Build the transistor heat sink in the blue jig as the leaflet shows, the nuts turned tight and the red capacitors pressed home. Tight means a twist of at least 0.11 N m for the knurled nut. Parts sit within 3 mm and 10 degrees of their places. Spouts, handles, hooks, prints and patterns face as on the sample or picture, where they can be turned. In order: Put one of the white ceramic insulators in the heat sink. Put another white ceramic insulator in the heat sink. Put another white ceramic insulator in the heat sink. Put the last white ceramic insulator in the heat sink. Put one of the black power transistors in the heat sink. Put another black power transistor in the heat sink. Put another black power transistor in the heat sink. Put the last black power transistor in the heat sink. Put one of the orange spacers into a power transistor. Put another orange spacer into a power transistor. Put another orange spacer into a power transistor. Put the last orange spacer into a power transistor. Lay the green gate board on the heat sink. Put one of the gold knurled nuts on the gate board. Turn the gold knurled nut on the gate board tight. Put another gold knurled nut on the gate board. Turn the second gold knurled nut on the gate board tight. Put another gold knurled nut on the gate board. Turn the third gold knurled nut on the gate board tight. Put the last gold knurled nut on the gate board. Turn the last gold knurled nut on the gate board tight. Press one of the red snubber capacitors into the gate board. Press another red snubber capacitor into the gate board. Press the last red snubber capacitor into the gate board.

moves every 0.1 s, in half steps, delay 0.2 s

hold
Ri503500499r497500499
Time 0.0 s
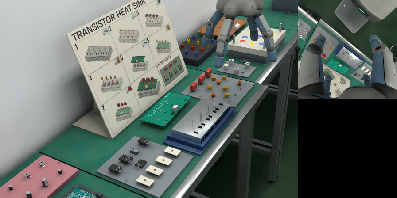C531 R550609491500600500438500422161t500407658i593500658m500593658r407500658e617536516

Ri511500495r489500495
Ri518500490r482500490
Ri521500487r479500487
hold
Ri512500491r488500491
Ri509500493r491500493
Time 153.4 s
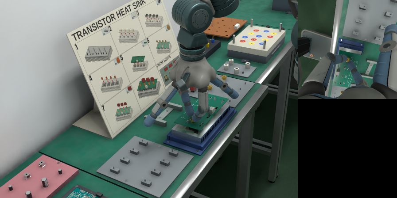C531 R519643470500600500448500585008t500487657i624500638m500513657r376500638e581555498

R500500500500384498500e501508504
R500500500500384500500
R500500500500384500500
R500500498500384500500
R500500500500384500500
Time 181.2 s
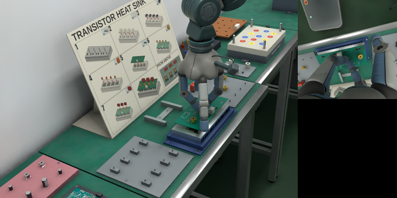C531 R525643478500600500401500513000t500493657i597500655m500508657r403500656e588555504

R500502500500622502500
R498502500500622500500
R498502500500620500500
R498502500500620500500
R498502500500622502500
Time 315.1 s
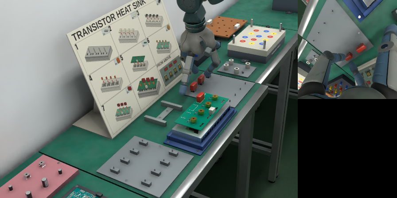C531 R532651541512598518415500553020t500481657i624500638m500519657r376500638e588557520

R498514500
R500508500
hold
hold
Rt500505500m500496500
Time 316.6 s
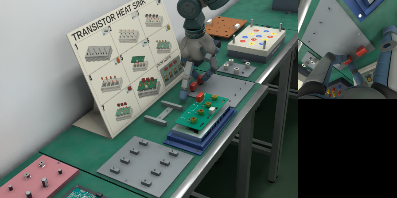C531 R532655542511598518415500553010t500487657i622500640m500515657r378500640e587559520

hold
R500494500t500504498i495500504m500492496r505500503
R500486500t500505498i497500503m500491496r503500502
R499474496i497500503r505500503
R498462486i496500503r507500505
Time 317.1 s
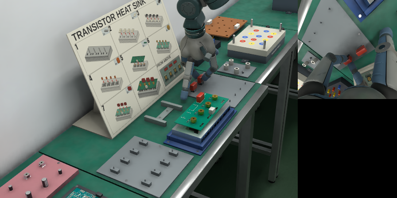C531 R532654542511598518415500553008t500487657i616500645m500515657r385500645e587559520

R491454465i498500502r507500505
R483450438r507500505
R478454416i499500501r506500503
R474464403
R473472397500502500500
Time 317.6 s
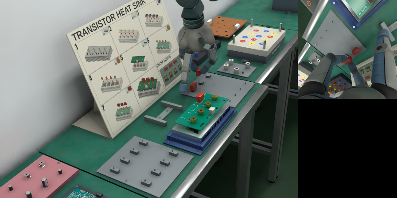C531 R530643532511598518415500553008t500487657i613500648m500514657r393500651e589556517

R473478397r502500501
R473484397
R472490395
R472494393500502500500
R472498395
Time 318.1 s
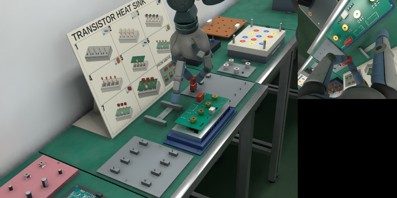C531 R523637506511598518416500553008t500487657i612500648m500514657r397500653e583556506

R474506403
R478514416
R483518440e473524470
R491520469
R499518490
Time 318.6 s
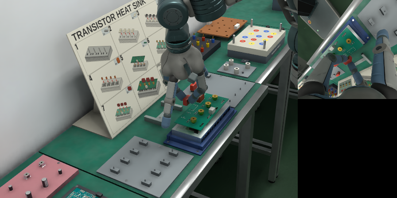C531 R516638481511598518416500554008t500487657i612500648m500514657r398500653e574559492

hold
hold
hold
hold
R500500500
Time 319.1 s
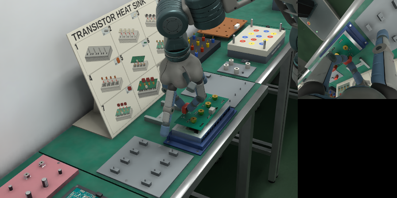C531 R516641478511598518416500554008t500487657i612500648m500514657r398500653e572562491

hold
R500502500
R500504500
R498506500
R498508500
R500508500
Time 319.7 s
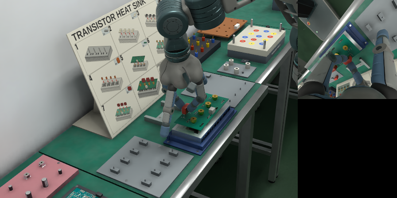C531 R516642478511598518416500554008t500487657i612500648m500514657r398500653e572562491

hold
R500504500
hold
hold
hold
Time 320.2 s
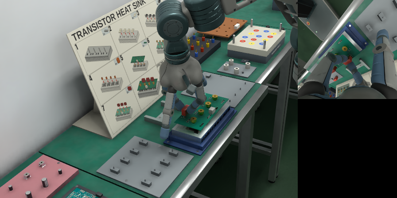C531 R515643478511598518416500554008t500488657i612500648m500514657r398500653e572563491

Rt500515491i502500498m500477486r496500498
Rt500528480m500459467
Rt500539466i501500499m500448442r499500499
Ri499500501m500448442r503500502
Ri497500502r505500503
Ri495500503m500448442r505500503
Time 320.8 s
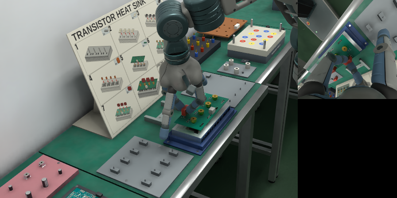C531 R515643478511598518416500554005t500489656i613500647m500513657r395500652e572563491

R500504500t500537468r504500502
R500506500i496500503m500448441r503500501
R500508500i494500503
R500510500
R500512500i498500501r501500500
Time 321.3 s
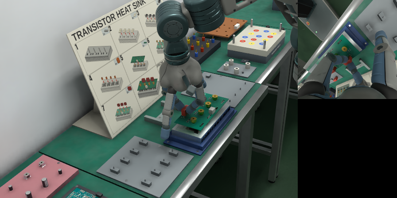C531 R515644478511598518416500554004t500490656i607500651m500513656r402500655e572563491

R500514500i496500502
R500516500
R500516500
R500518500
R500520500t500537467i497500501m500449443
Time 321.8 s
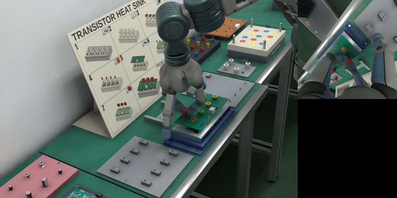C531 R515644478511598517416500554004t500490656i601500654m500513656r403500656e572563491

R502520502
R500518500
hold
R500518500
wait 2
R500514500
R500508500
R500502500
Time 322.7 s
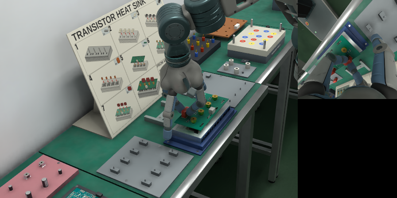C531 R515645478510598517416499555004t500490655i597500656m500513656r403500656e572563491

R500498500
hold
R500498500
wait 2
Rt500521486m500468476
Rt500501500m500500499
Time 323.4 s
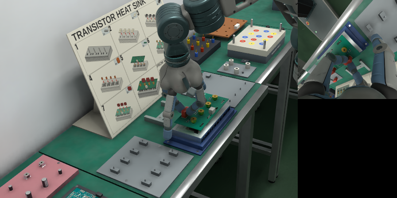C531 R515645478511598518416500554004t500490655i597500656m500513656r403500656e572563491

Rt500498500m500502500
Rt500497500m500502500
R500500500
Ri502500499r498500499
Rt500499500i503500498m500501500r497500498
hold
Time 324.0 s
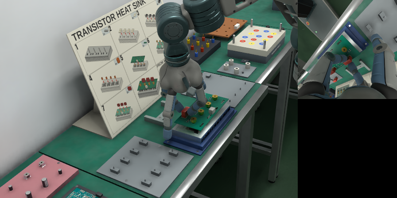C531 R515645478511598518416500554011t500486656i597500656m500516657r403500656e572563491

Ri502500499r498500499
Rt500499500i509500495r491500496
Rt500498501i512500493m500501500r484500491
R500498500t500497501i517500489
R500490500r485500489
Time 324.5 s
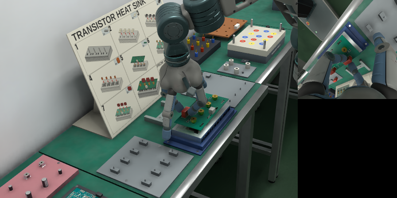C531 R515645478511598518416500554014t500484656i604500652m500517657r396500652e572563491

R500482500i509500494m500501501
R501474506i506500495r492500494
R503470518498502500500t500499500i505500495m500502500
R509472547496500503500m500501500r498500498
R517480576495500505500i503500498
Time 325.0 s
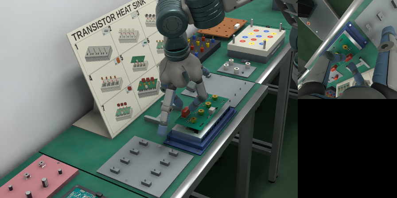C531 R515641478511598517416500554018t500482657i620500642m500518657r378500640e572562491

R520490598491500505500i501500500
R522498608491500505500i501500500
R523506612491500505500
R522512610491500505500
R520520608489500508500
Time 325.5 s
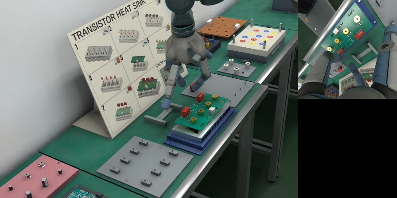C531 R520637501507599511416500554019t500481657i624500638m500519657r376500638e582558505

R520528606489500508500
R520534592491500505500
R515540573493500505500
R508538543
R505528519496502503500e502514516
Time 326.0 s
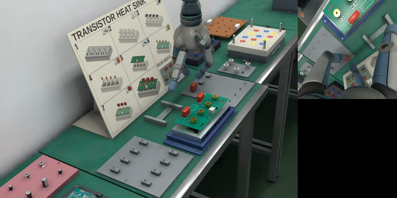C531 R525644527502600502416500554019t500481657i624500638m500519657r376500638e592557520

R501514506
hold
hold
R500500498
hold
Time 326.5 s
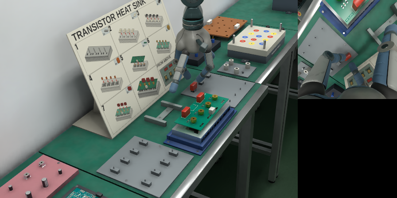C531 R525649531500600500416500555019t500481657i624500638m500519657r376500638e592559524

R500504500
R500512500
R500520500
R500522500
R500520500
R500514500
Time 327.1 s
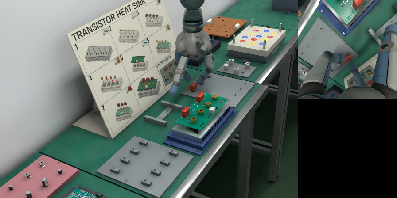C531 R525651531500600500416500555019t500481657i624500638m500519657r376500638e592560524

R500510500
R500504500
hold
Rt500504500m500495500
hold
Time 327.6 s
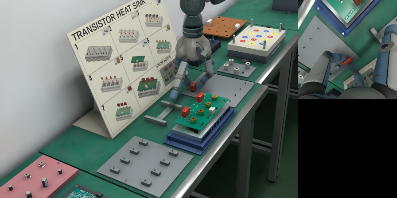C531 R525655531500600500416500555019t500481657i624500638m500519657r376500638e591560524

Rt500504500m500495500
Rt500504500m500495500
Rt500504500m500495500
Rt500501499m500497498
Ri498500502r502500502
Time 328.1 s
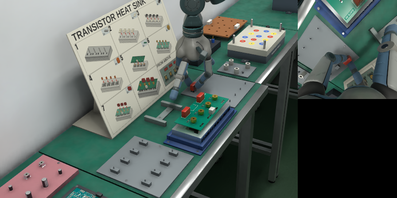C531 R525655531500600500416500555010t500486658i624500638m500514658r376500638e591560524

Ri497500503r503500503
Ri496500503r503500503
hold
Ri497500502r502500501
Ri496500503r501500501
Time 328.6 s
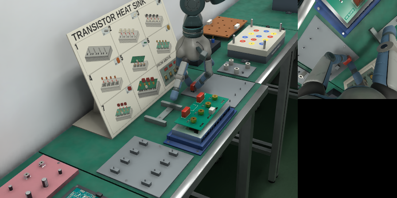C531 R525655531500600500416500555010t500485657i622500640m500514657r379500640e591560524

R500496500t500504498i496500503m500494497r503500502
R500488500t500505498i495500504m500493497r507500505
R499476496i494500504r507500505
R499464492i494500504r507500505
R497452476i494500504r507500505
R495446454i495500503r507500505
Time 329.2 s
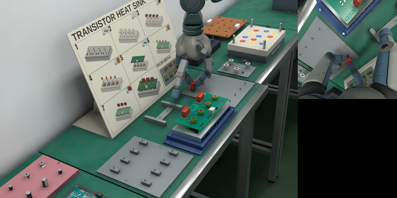C531 R525652531500600500416500555008t500486657i614500646m500513657r385500646e591560524

R492446430i495500503r507500504
R492450416i495500503r505500503
R491460408
R490468404i497500502r503500501
R490478402i497500502r502500501
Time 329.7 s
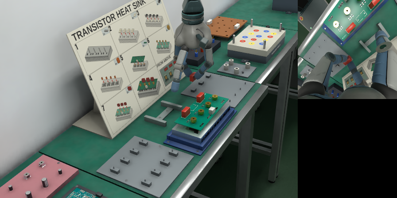C531 R524639517500600500416500555008t500486657i607500651m500513657r395500652e594556519

R491488400
R491506412
R492526434
R496536462
R500532484
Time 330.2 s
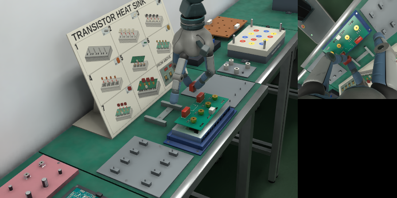C531 R522635492500600500416500555008t500486657i603500653m500513657r398500653e590555510

R499520496
hold
hold
hold
R502502500
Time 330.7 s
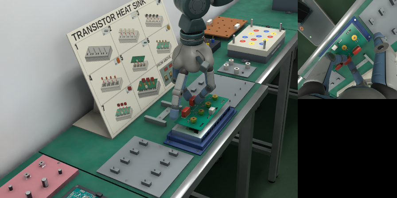C531 R521641487500600500416500555008t500486657i602500653m500513657r398500653e587556507

R502504500
R500506500500498500500
R500508500
R500508500
R500506500
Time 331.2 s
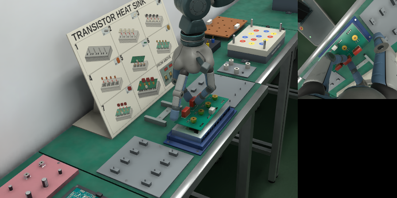C531 R521642487500600500416500554008t500486657i602500653m500513657r398500653e587556507

hold
hold
hold
Rt500514492i504500498m500479487r496500498
Rt500527481m500460468
Rt500537467i501500499m500449443r499500499
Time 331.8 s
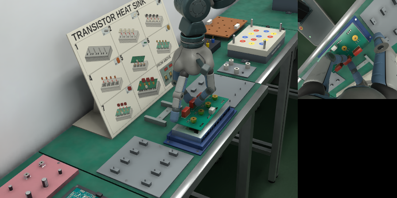C531 R521643487500600500416500554008t500486657i603500653m500513657r398500653e587557507

Ri497500502m500449443r503500501
Rt500536470i494500503r505500502
R502502500m500449442r505500503
R502504500t500535471i496500502r504500502
R502506500
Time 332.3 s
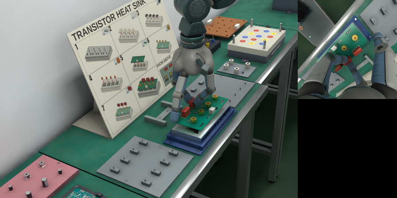C531 R521643487500600500416500554004t500489655i601500654m500512656r398500653e587557507

R502508500
R502508500
R502510500
R502512500
R502514500i499500501r501500501
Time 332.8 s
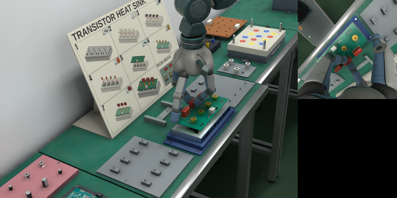C531 R521644487500600500416500554004t500489654i599500655m500512656r402500655e587557507

R502514500
R502516500
R502516500
Rt500534471i501500499
R500518500
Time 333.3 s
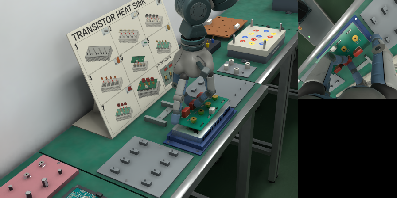C531 R521645487499600500416500554004t500489654i598500656m500512656r403500656e587557507

Rt500535470i500500499m500449443
hold
R502518500
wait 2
R500514500
R500508500
R500502500
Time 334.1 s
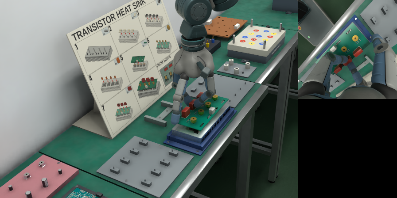C531 R521645487499600500416499554004t500489654i598500655m500512656r403500656e587557507

R502498500
R502498500
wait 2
Rt500520487m500468476
Rt500501500m500501500
Rt500498500m500502500
R500498500
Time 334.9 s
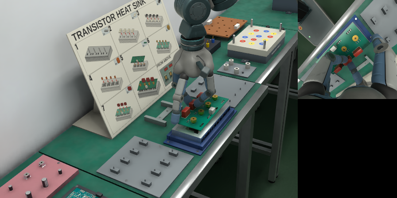C531 R521645487500600500416500554005t500489655i598500655m500512656r403500656e587557507

hold
Ri502500499m500500499r498500499
Rm500501499
hold
hold
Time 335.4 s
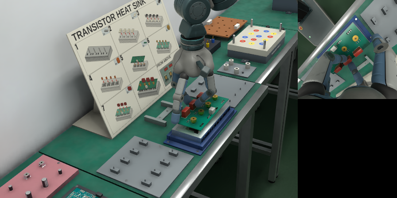C531 R521645487500600500416500554011t500486655i598500655m500516657r402500656e586557507

hold
R500492500
R500480500
R502464500
R506452497t500500501i507500496m500500501r493500496
R522440487t500497502i516500491m500501501r485500491
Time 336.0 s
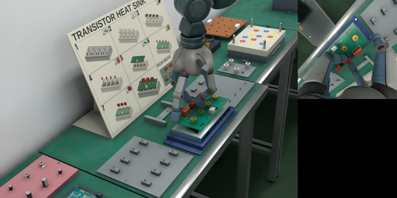C531 R521643487500600500416500554011t500486655i599500654m500516656r401500655e587556507

R541436474t500496502i515500491m500502501r483500489
R555448464i515500489r484500489
R559466461t500498501i510500492r489500492
R548482469r492500494
R529490480i505500496
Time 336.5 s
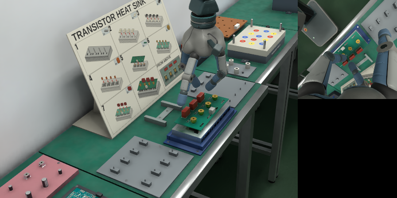C531 R529628483500600500416500554016t500483657i615500645m500518657r384500645e595552508

R513496490i502500498
R504500497i502500498
Rr499500499
Ri501500500
hold
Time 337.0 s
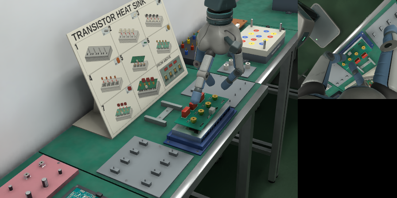C531 R536626478500600500416500554017t500482657i623500639m500518657r377500639e600551508

hold
hold
hold
hold
hold
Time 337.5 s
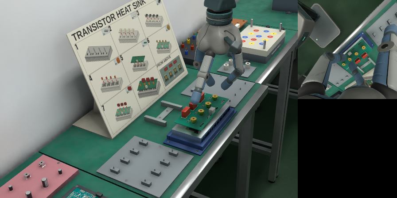C531 R536626478500600500416500554017t500482657i624500638m500518657r376500639e600551508

hold
hold
hold
hold
hold
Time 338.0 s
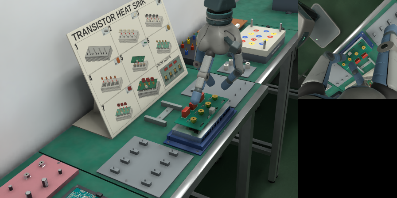C531 R536626478500600500416500554017t500482657i624500638m500518657r376500639e600551508

done
